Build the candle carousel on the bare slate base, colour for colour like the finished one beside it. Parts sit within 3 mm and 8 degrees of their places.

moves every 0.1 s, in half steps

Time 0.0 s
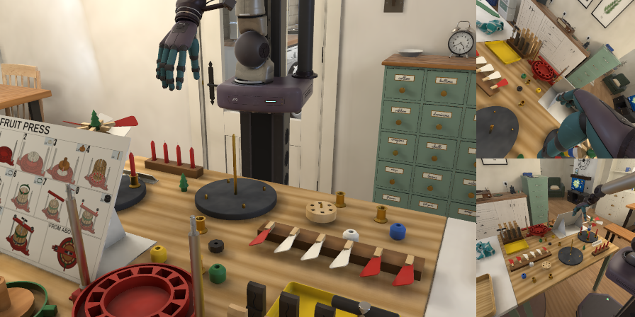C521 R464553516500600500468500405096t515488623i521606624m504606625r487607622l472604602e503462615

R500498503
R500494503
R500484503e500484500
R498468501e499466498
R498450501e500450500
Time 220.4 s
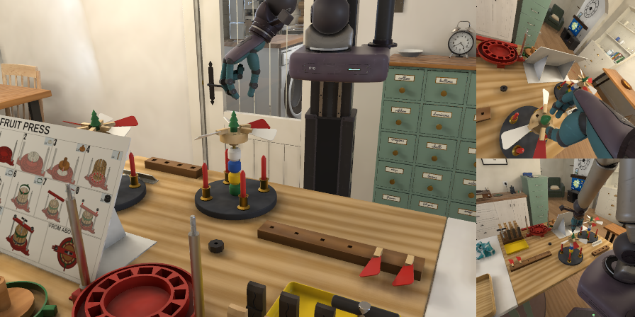C521 R499563517504600494405502470023t515527625i524566625m506566625r490540566l478539559e561440566

R554540437502444499500
R565544428502434499500
R573546416501426502500e609582379
R576548408500420503500e577580399
R576552408501418502500e549576413
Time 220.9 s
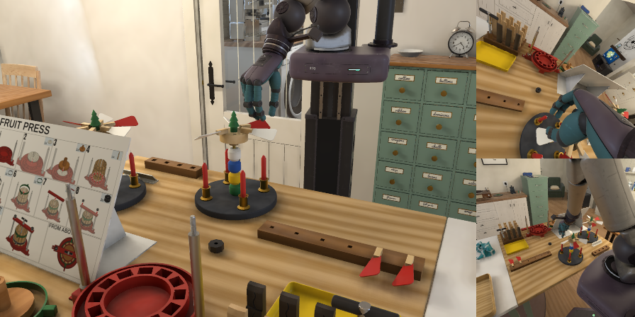C521 R513572501506600499430504429023t515527625i524566625m506566625r490540566l478539559e579452544

R576554408500416500500
R578556406500418500500
R579558408500418500500
R579556408500418500500e500564442
R579556408501418502500
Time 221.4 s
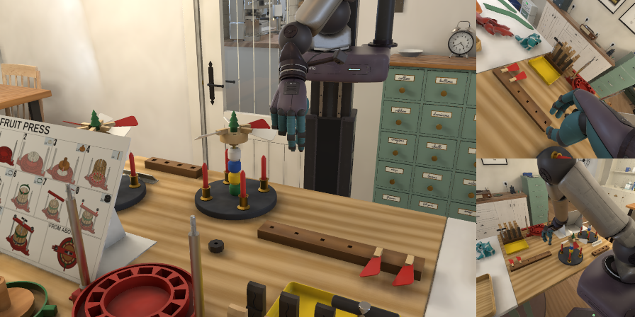C521 R528583483504600503477504403023t515527625i524566625m506566625r490540566l478539559e582466530

R579556408501418502500
R581556407500418500500
R579556408498416501500
R577554409498418501500e492584451
R577556409498418501500
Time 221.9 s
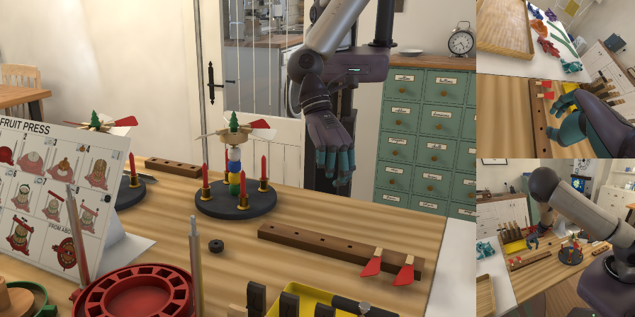C521 R546596461499600506543506410023t515527625i524566625m506566625r490540566l478539559e581481519

R579556408498418501500
R576558413498422501500
R568562420497426503500
R554566440498444501500
R532566464497466500500
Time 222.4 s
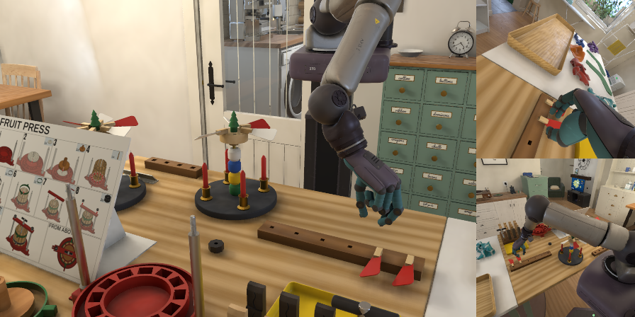C521 R562610443495600504584507446023t515527625i524566625m506566625r490540566l478539559e579502510

R514558485
R503542497
R498526501
hold
R500504503500500500500
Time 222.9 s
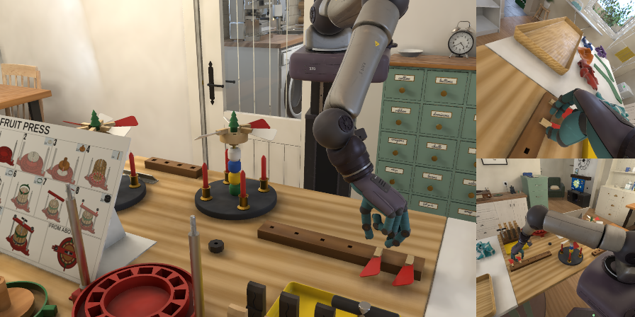C521 R564618441495600503587506451023t515527625i524566625m506566625r490540566l478539559e576511508

hold
hold
hold
R500510503
R500522503
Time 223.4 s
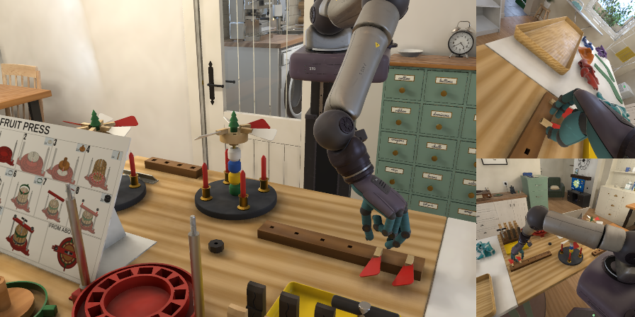C521 R564620441495600503587506451023t515527625i524566625m506566625r490540566l478539559e577511508

R500536503
R498540501t500502500m500499500
R498536501t500507498i500497499m500497499r500500499
R497526503t500502500i500499500m500499500r499500500
Rt500506498i500497499m500497499r500500499
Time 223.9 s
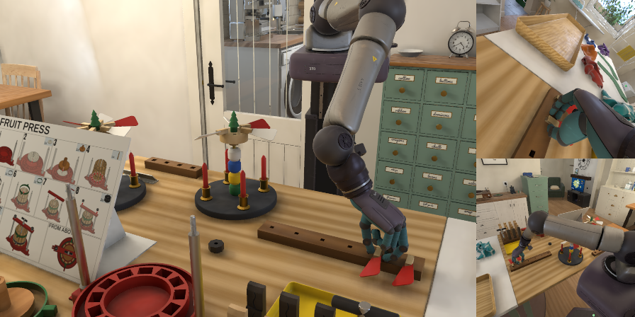C521 R564627441495600503587506451017t515531624i524564625m506564625r490540566l478539559e575517508

Rt501508498i499496499m500496499r500500497l501500497
Rt500498500i500500501m500500501r500500501l501500500
R498502504i500498501m500497501
Ri500498501m500502501r500500502l500500502
Ri500496500
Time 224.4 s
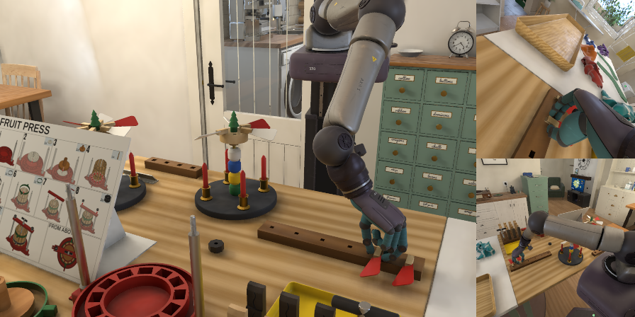C521 R564627441495600503587506451016t515530624i523560625m506562625r490540566l479539559e575517508

Ri500496500
Ri500495500
Ri500495500
Ri500495500
Ri500494500
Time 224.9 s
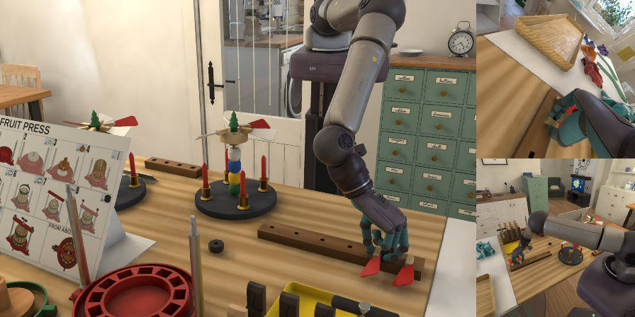C521 R564627441495600503587506451015t515530624i524555626m506564625r490540566l479539559e575517508

Rt500503499i500498499m500498499
Rt501510498i499496498m500495498r500500498l500500498
Rt501516496i498493496m500492497r500500497
Ri498491496l501500497
R497502505t502514496i498489496m500494498r500500497
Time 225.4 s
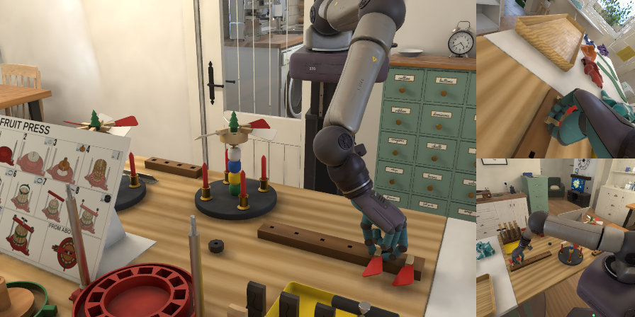C521 R564627441495600503587506451009t515534623i524555625m506559624r490540563l479539557e575517508

R497494505r500500497l501501497
R497482505
R497470505r500500497l500500498
R494456505498498501500l500500498
R478442511500496500500r500501497l500500498
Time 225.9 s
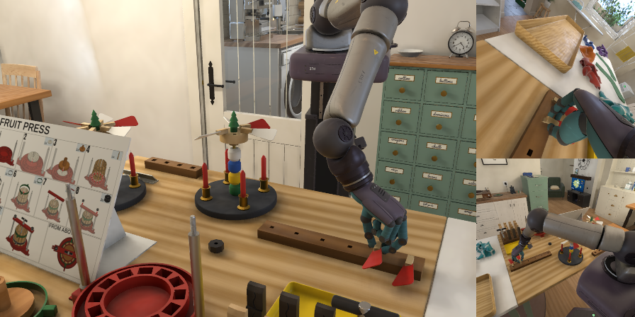C521 R564622441495600503587506452008t515533624i525555626m506559624r490540559l479540554e576514508

R456428517500494500500
R427422526500490500500r500501498l500501498
R405424534500486500500
R389432540500484500500r499501498
R383438543500484500500
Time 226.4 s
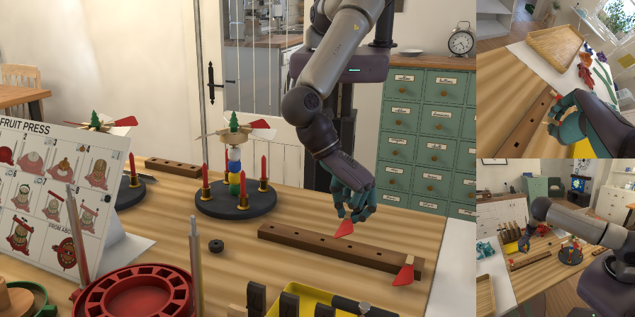C521 R547607447494600502591506459008t515533624i525555626m506559624r490542556l478541551e570504509

R380444548502484499500
R381448552500482500500
R384448558500482500500
R390448566500482500500
R397446576502482499500
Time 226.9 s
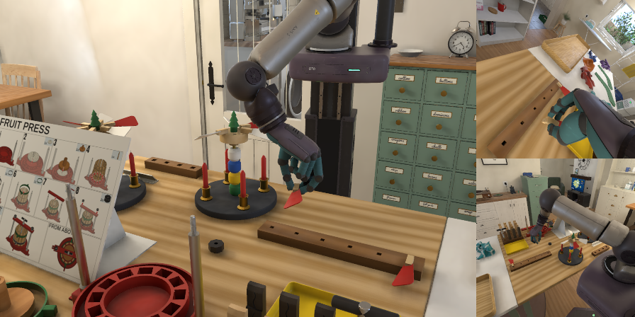C521 R522596458494600501596506471008t515533624i525555626m506559624r490542556l478541551e557499510

R403448587502482499500
R412446594500480500500
R419448602500482500500
R431448610501482502500
R438450615501482502500
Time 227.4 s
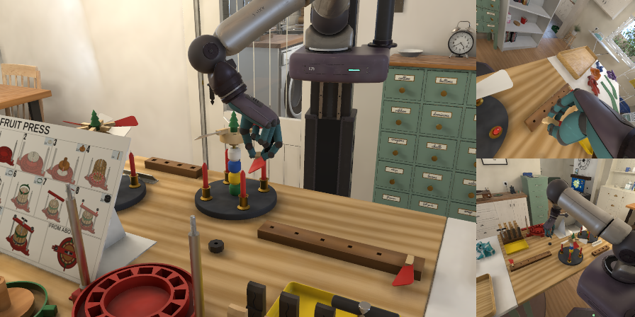C521 R505585478494600500599506484008t515533624i525555626m506559624r490542556l478541551e548491514

R446450618503482500500
R450452620502482499500
R453456620502482499500
R455462613500484500500t503514495m499494497r500501500l500501500
R464474592500486500500
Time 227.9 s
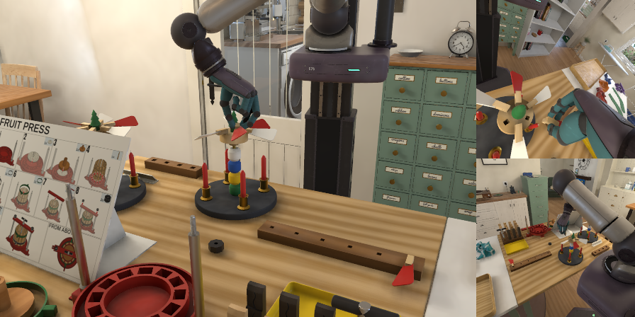C521 R494576502494600499600506497008t515533624i525555626m506559624r490542556l478542551e544482519

R472488569
R486504541503494500500
R493512519
hold
R500506503
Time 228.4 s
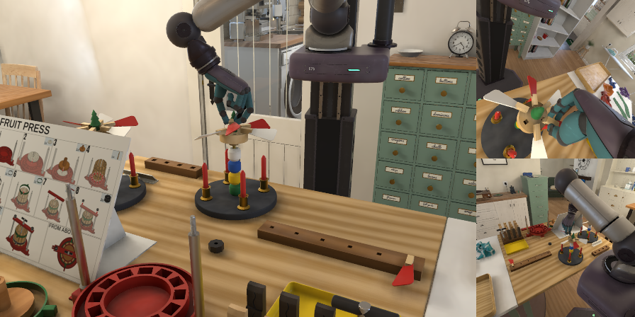C521 R491577509494600500600506500008t515533623i525555626m506559624r490543556l478542551e542482520

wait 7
R501500502
hold
hold
R505500503500498503500
R510500502500496506500
R513500502498496510500
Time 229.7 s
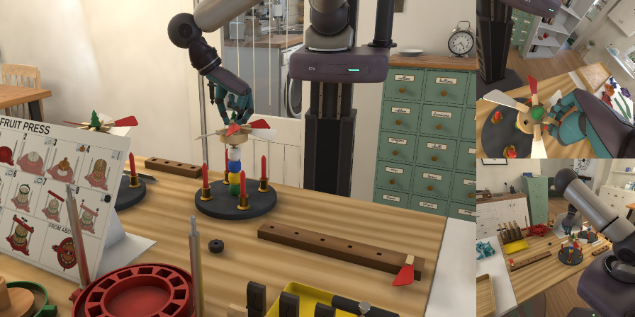C521 R492577509493600500600507501008t515533623i525555626m506559624r490543556l478542551e543482520

R513500502499494511500
R513500502
R510500502500496506500
hold
R501500502
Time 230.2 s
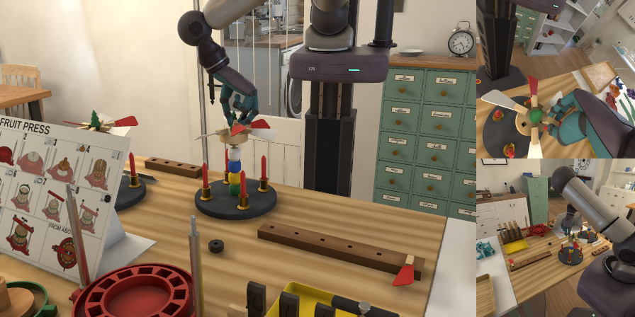C521 R494577509487599499599513504008t515533623i525555626m506559624r490543556l478542551e548480520

hold
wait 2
R500502503498502501500
R498504504497504503500
R498508504
R500512503496502501500
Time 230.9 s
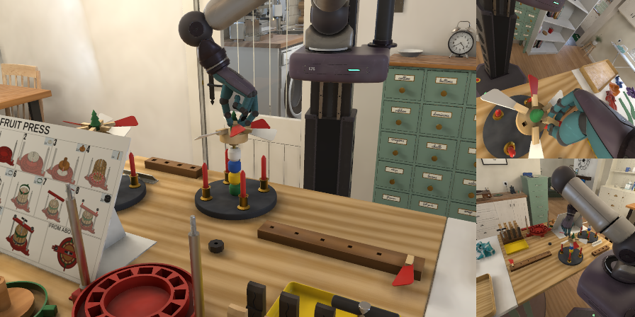C521 R493578509486599498599514503008t515533623i525555626m506559624r490543556l478542551e548480520

R500514503
R500512503
hold
hold
R501500502
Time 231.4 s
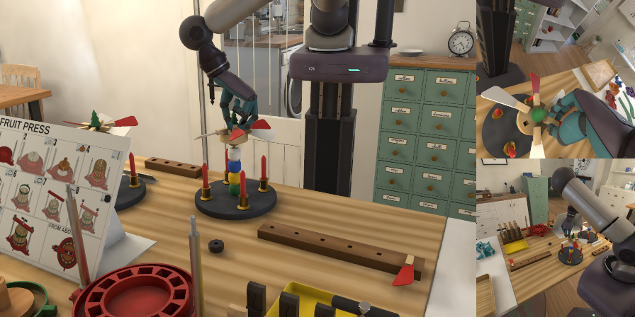C521 R493580509486599497599514502008t515533623i525555626m506559624r490543556l478542551e547480519

hold
hold
R498502501500504500500
R496508501500508500500
R496512501500512500500
R496514501500514500500
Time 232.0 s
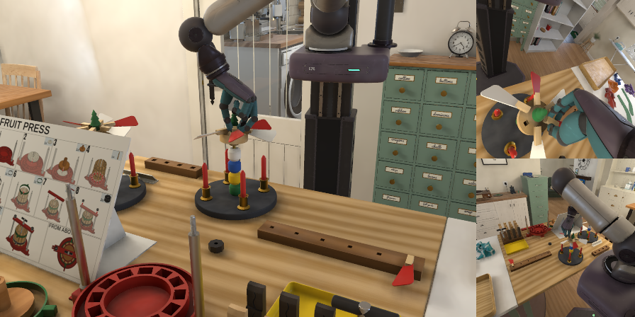C521 R493582509486599498599514499008t515533623i525555626m506559624r490543556l478542551e546481519

R496512501500512500500
R497510500500508500500t502511497i498492497m500495498
R498506501t501504499i499497499m500498499
Rt500499500i500501500m500501500
Rt500498500i500502500m500502500
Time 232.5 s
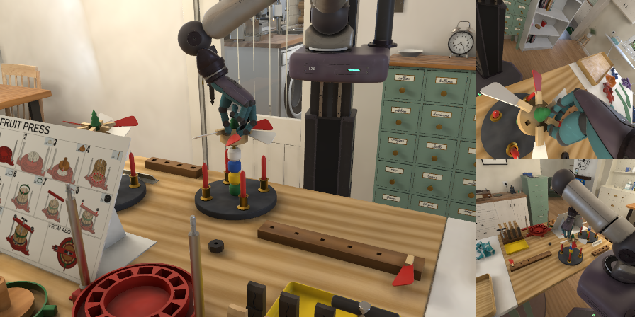C521 R493583509486599499599514493010t515532624i524555626m506559624r490543556l478542551e545482519

Rm500502500
Ri500502500
R500498503m500499500
R500486503i501502501
R501470502t500497500i501506501m500502500
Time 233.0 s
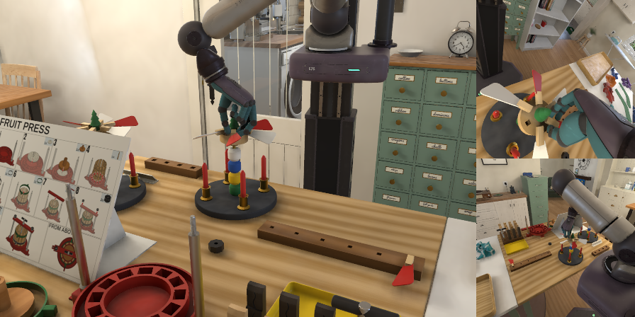C521 R493583509486599499599514493013t515530624i524557625m506560624r490543556l478542551e545482519

R510452494
R522442483500502500500t500498500i500508499m500503500r500499502l500499501
R548452458500506500500i499506499m500503501l501498503
R571472436500512497500m500503501r500498506l501498506
R589496420500514497500r500499504l500499504
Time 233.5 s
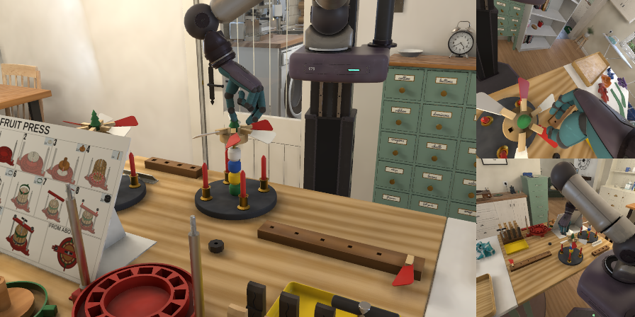C521 R499574503486599499599514490022t515528624i524566625m506564625r490541559l478540554e552476521

R596514415500516497500l500500502e563508488
R597526413500514497500r500500502l500500502
R597534413500514497500r500500502
R596540415500514497500r500500502
R594542416497516497500r500500502l501500502
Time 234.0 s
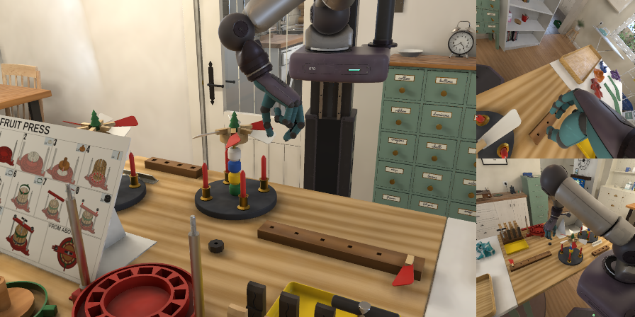C521 R519579485488599502597512480023t515528624i524566625m506565625r490541563l478540558e565479518

R592544417497516497500r500500502
R592546417497514497500r500500502
R592548417497514497500l500499501
R592550417500514497500
R591550419499514498500
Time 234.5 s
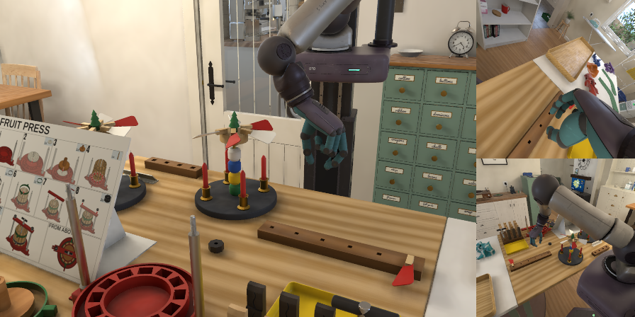C521 R540589467490599502595510469023t515528624i524566625m506565625r490541566l478539560e574486515

R591550419497514497500
R589552420497514497500
R589554420497514497500
R588556421497514497500
R588558421497514497500
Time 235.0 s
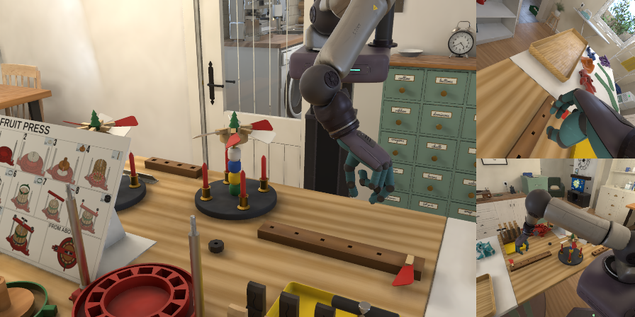C521 R559601449492600503591508460023t515528624i524566625m506565625r490541566l478539560e580496512

R585562424497514497500
R580566428499512498500
R567566442499510498500
R547560459499508498500
R524546479
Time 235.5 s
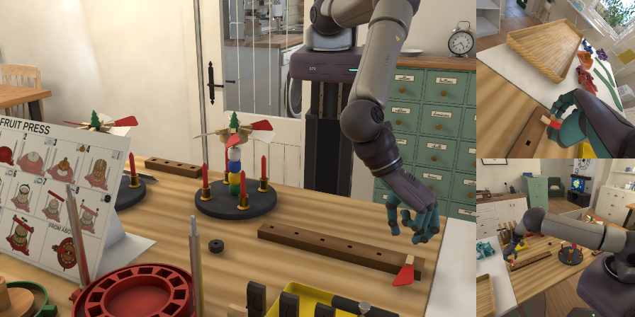C521 R575615435494600504588507452023t515528624i524566625m506565625r490541566l478539560e583512509

R509530492
R502516499
R498506501
hold
hold
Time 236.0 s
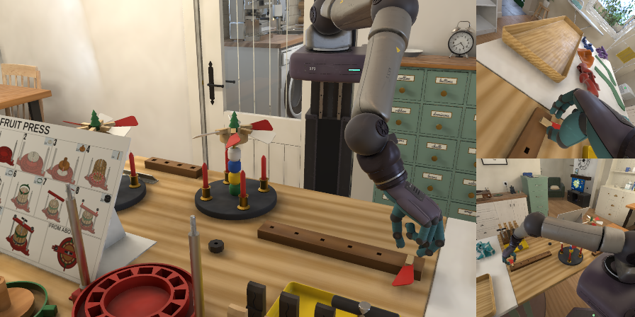C521 R577619433494600503587507451023t515528624i524566625m506565625r490541566l478539560e582516509

hold
hold
hold
R497496503
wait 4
R501510504499502498500
R502522506499504498500
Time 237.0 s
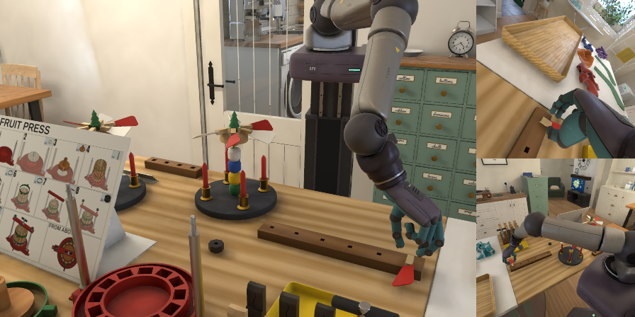C521 R577620434495600503587506451023t515528624i524566625m506565625r490541566l478539560e582516509

R502536506
R500540503m500501500
R500534500t501503500i499499500m500499500l501500499
R500526503t500502500i500498500l501500500
Rt501504500i499498500m500498500l500501499
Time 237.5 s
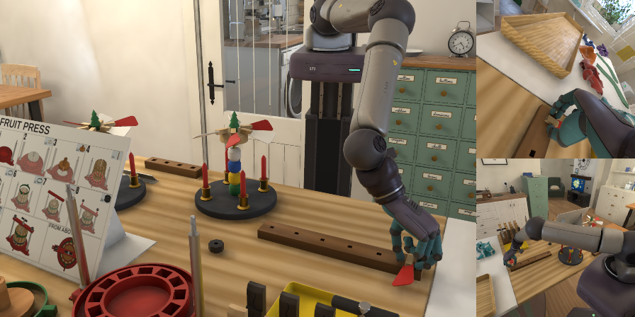C521 R577627433495600503586506450019t515530624i524565625m506565625r490541566l479539560e581521508

Rt500500501i500498500
Rt500504499m500498499l500500499
Rt501509497i500496499m500496498r500500497l501500497
Rt501514496i499493499m500493498
Rt501513496i499493498r500500497
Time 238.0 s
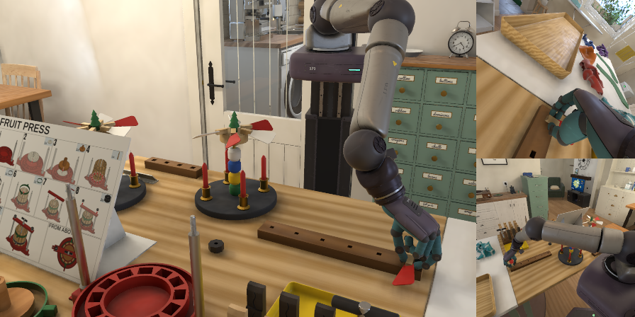C521 R577627434495600503586506450010t516536623i523560624m506561624r490540563l479539557e581521508

Rm500494499r500500497l501500498
Rt501512496i500497499m500493497l501500498
Rr500500497l500500498
Rm499492497r500500497l500500498
Rl500500498
Rr500501497l500501498
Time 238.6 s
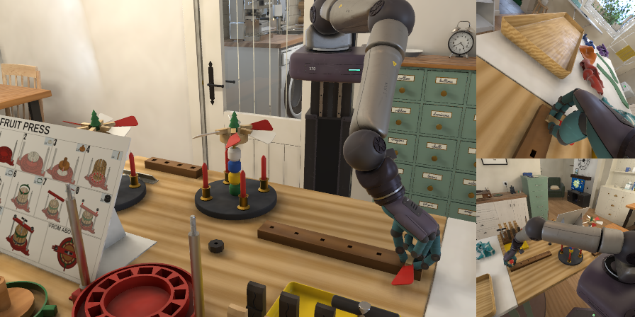C521 R577627434495600503586506450008t515536623i523559624m506561624r490540559l479540553e581521508

hold
hold
R500490503
R498480504r500501499l500501499
R498466501
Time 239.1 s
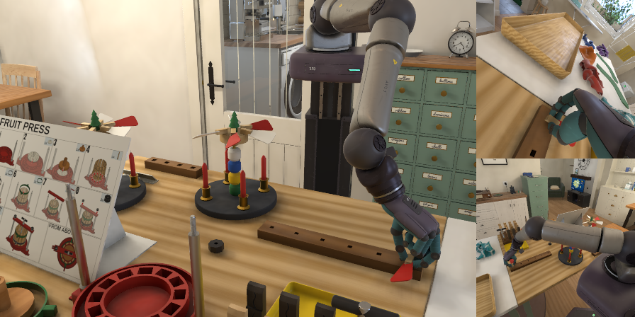C521 R577626434495600503586506450008t516536623i523559624m506560624r490542557l478541551e581521509

R498454501
R497442505500502500500r499501499
R488432513500506500500
R466426534500516500500
R442426555500526500500
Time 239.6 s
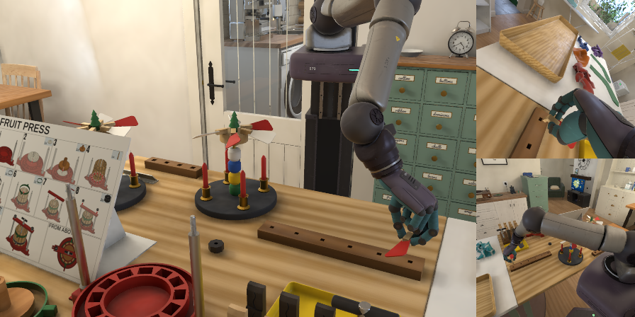C521 R574613436495600503584506445008t516536623i523560624m506560624r490543556l478541551e584510510

R422430575500536500500
R413434586500542500500
R408436590500544500500
R407438591502544499500e498418531
R405438592502544499500
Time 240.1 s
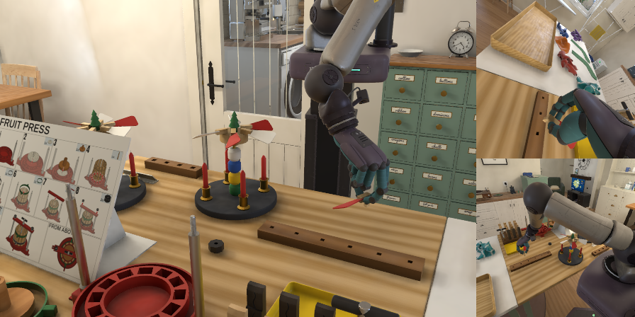C521 R556599454497600504563505423008t516536623i523560624m506560624r490543556l478541551e584489516

R405440592503544500500
R407440591501546502500
R407440591501544502500
R408438593500544500500
R407438591500544500500
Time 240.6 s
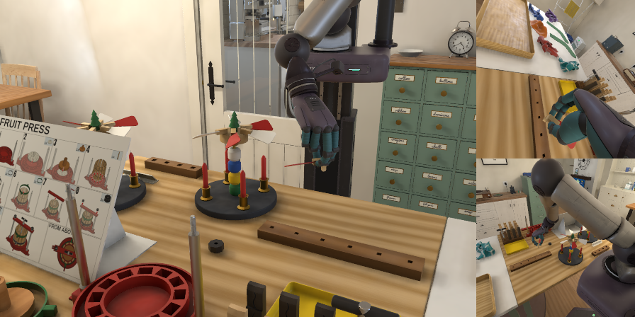C521 R536587473498600505535505406008t516536623i523560624m506560624r490543556l478541551e580474523

R407438591500544500500e482448534
R407440591502544499500t499512496r500501500
R407440591502544499500
R407440591502544499500
R407438591501546502500
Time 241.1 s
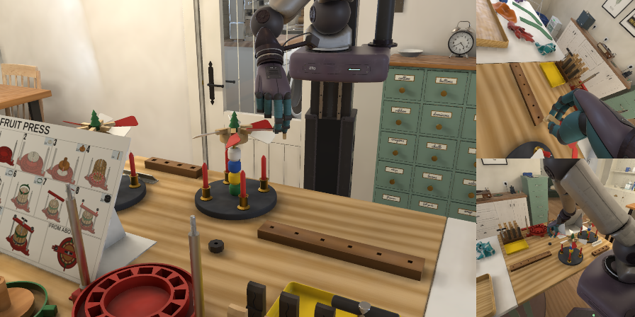C521 R516574491500600505503505400008t516537623i523560624m506560624r490543556l478541551e575463531

R407438591501546502500e482464534
R407438591501544502500
R407440591500544500500i500496499m500492496
R407440591500544500500t499509497i500497499m500493497
R410444591502544499500t500507498i500497500m500495498
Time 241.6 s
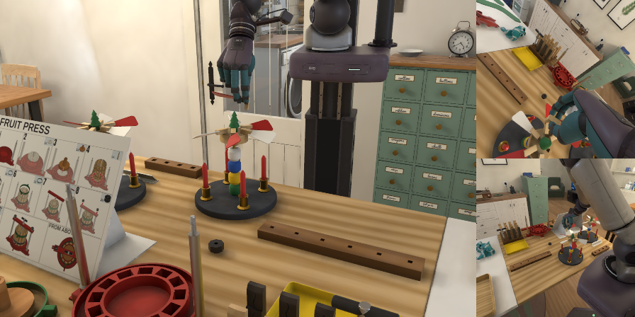C521 R496561510502600505470505405008t515537623i524560624m506559624r490543556l478541551e570456538

R414462585502542499500
R427488574500536500500t500508497i499496499
R448536553501526502500t501509497m500494497e458528467
R469576532t501510497i499495498m500493497e451546450
R488596513e452556441
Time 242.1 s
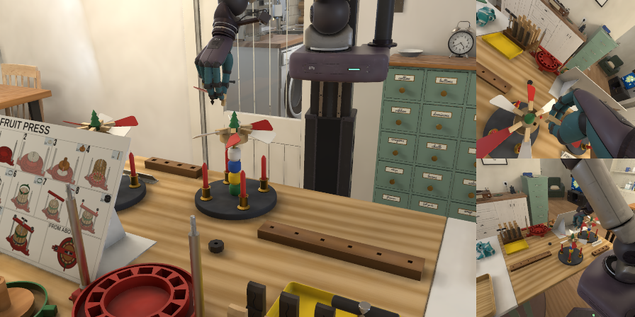C521 R484565522503600505451506413008t515537623i523560625m506559624r490543556l478541551e563457535

R497590505500502500500t501511497e457554450
R500566503t501512496
R501542504
R500520503t501513496i499495499m499492497
Rt502513496
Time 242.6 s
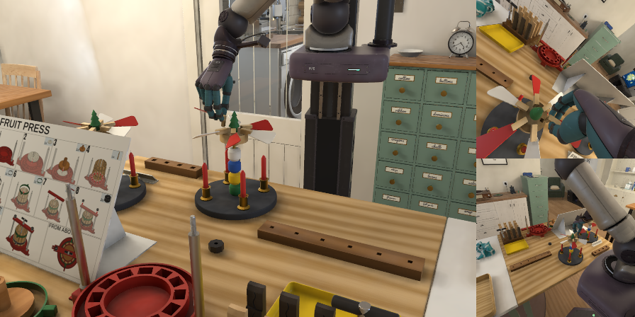C521 R484577522503600505451506413007t515537623i523560625m506559624r490543556l478541551e556465528

hold
hold
Ri499493498
hold
hold
hold
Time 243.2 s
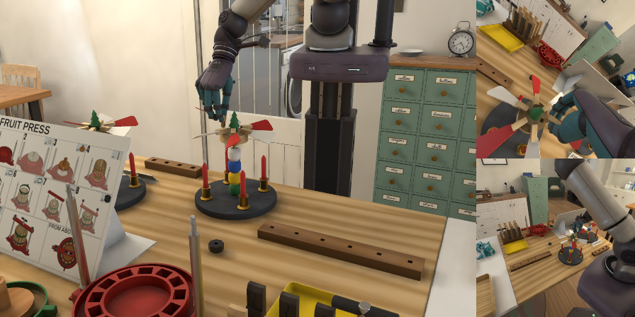C521 R484577522503600505451506413007t515537623i523560625m506558624r490543556l478541551e556466528

hold
R501500502
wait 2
R503500503497496497500
R503500503492494494500
R503502503489490491500
R503502503487488488500
R503502503490488488500
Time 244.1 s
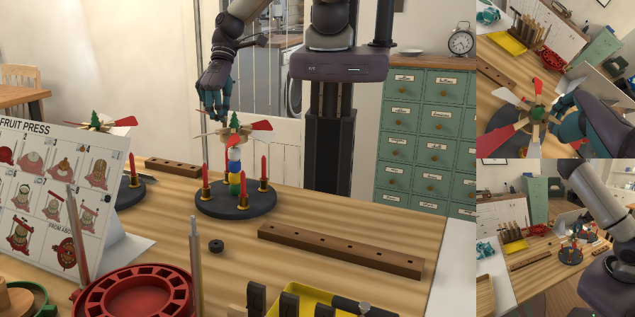C521 R485577522508600501455504411007t515537623i523560625m506558624r490543556l478541551e551466528

hold
R501500502496496495500
hold
hold
hold
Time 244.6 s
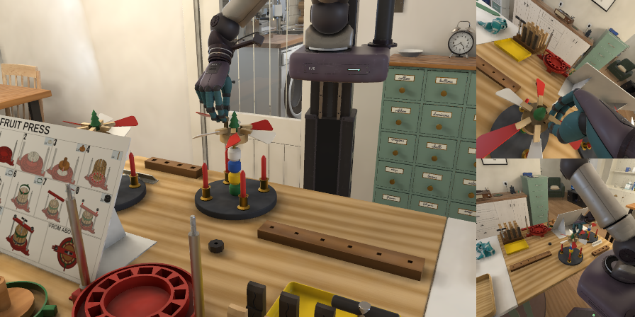C521 R485578522512599498459503409007t515537623i523560625m506558624r490543556l478541551e548466529

hold
R500502503499500498500
R498506504497500497500
R498510504
R498512504
R500512503499500498500
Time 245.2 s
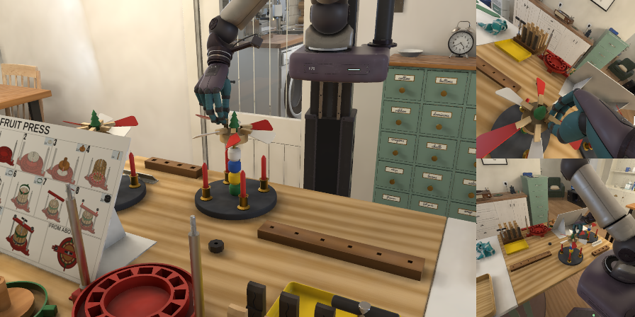C521 R485579522513599497459502409007t515537623i523560625m506558624r490543556l478541551e546467528

R500512503
hold
hold
hold
hold
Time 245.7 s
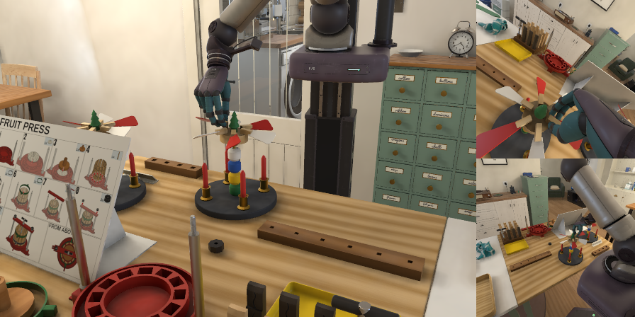C521 R485581522514599496459502409007t515537623i523560625m505558624r490543556l478541551e544469528

hold
hold
hold
Rt500513495m500493497
hold
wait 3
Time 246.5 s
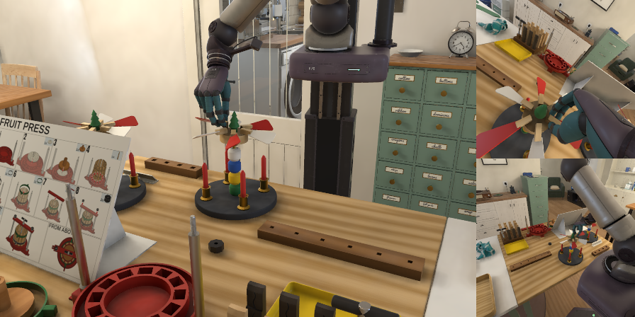C521 R485581522514599496459502409007t515537623i523560625m506558624r490543556l478541551e544469528

hold
hold
hold
hold
hold
hold
hold
hold
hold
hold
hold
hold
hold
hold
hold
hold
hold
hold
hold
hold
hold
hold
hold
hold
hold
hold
Rt502513496
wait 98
Rt500513495i500494498
hold
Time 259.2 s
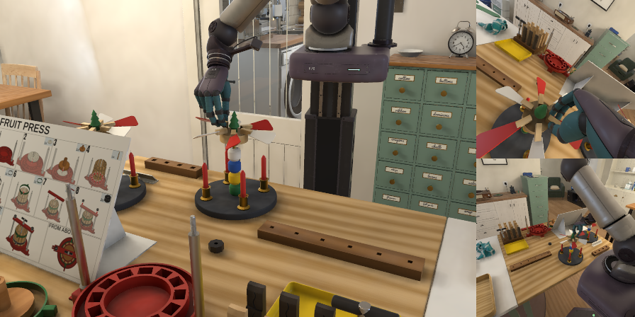C521 R485581522514599496459502409007t515537624i523560625m506558624r490543556l478541551e544469528

hold
hold
hold
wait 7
Rt502513495
hold
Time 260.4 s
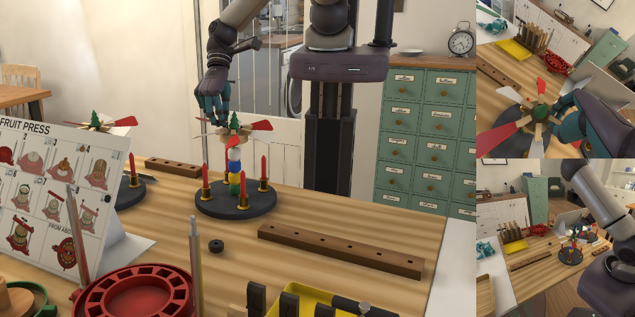C521 R485581522513599496459502409007t515537623i524560625m506558624r490543556l478541551e544469528

hold
hold
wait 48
Rt503513496i499493498
hold
hold
